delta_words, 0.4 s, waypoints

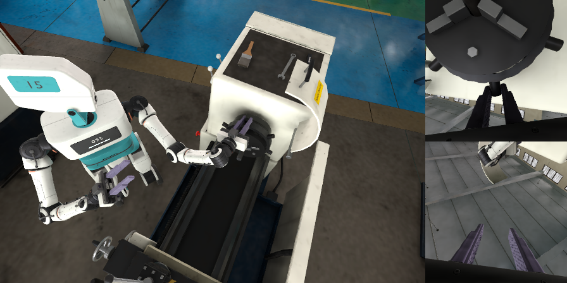R -250 748 291, 69 -66 30, -39 1 92, 54. L 223 792 572, 53 14 84, -84 24 49, 21. Camera 2081, 7 87 49, 100 -8 0

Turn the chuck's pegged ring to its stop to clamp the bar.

R right 1 L right 41 up 1 near 18 tipaway 7 cw 7 tipleft 16 close 21
